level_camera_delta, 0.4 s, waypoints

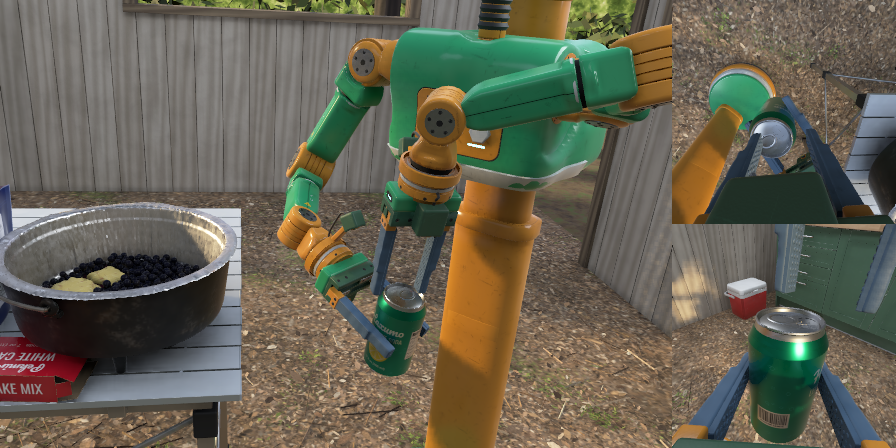R 114 435 696, 66 39 -64, -70 3 -71, 64. L 100 346 678, -10 98 18, -96 -5 -27, 49. Camera 508, 2 37 93, 100 -5 0

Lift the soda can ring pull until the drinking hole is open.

R502499502504501496491 L503498504497533506492
